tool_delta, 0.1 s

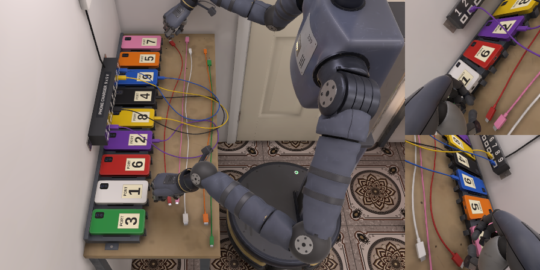R -113 1075 1249, -19 97 15, -72 -3 -69, 1, tips 17 35 106, 18 59 108, 6 43 74, -10 40 66, -21 39 59. L -109 1095 546, -10 99 -7, 95 8 -31, 1, tips 17 -35 106, 18 -59 108, 7 -44 74, -10 -40 66, -21 -39 60. Base. Camera 1144, 0 82 58, 100 0 0

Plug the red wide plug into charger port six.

R493496502505505509499t500500500i500500500m500500500r500500500l500500500 L499503503495505484499t500499501i500500500m500500500r500500499l500500500 B500500500
